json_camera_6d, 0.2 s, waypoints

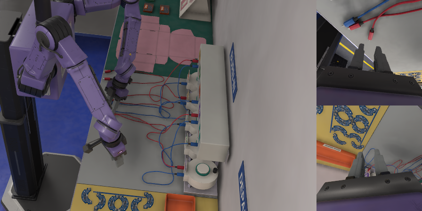R -149 196 1641, 7 63 77, -57 -61 55, 26. L -218 15 2051, -36 83 41, 72 53 -45, 27. Base. Camera 2329, 9 -71 -70
{"right": {"position": [-0.149, 0.196, 1.641], "rotation": [-0.818, 0.478, -0.320, -0.571, -0.609, 0.550], "gripper": 0.026}, "left": {"position": [-0.218, 0.015, 2.051], "rotation": [0.593, -0.135, 0.794, 0.719, 0.534, -0.446], "gripper": 0.027}, "base": [0.000, 0.000, 0.000]}

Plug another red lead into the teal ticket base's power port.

{"right": {"position": [-0.153, 0.198, 1.638], "rotation": [-0.812, 0.472, -0.345, -0.582, -0.606, 0.542], "gripper": 0.026}, "left": {"position": [-0.219, 0.019, 2.055], "rotation": [0.596, -0.131, 0.792, 0.714, 0.537, -0.449], "gripper": 0.027}, "base": [0.000, 0.000, 0.000]}
